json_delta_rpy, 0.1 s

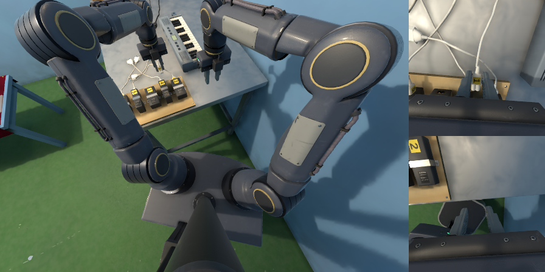R 448 59 133, 0 0 -100, 57 -82 0, 34. L 533 332 66, 0 0 -100, 58 -82 0, 19. Camera 28 12 571, 35 7 -93, 19 -98 0

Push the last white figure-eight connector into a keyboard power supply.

{"left": {"position": {"x": -13.5, "y": 15.4, "z": -3.3}, "grip": 0.00}}
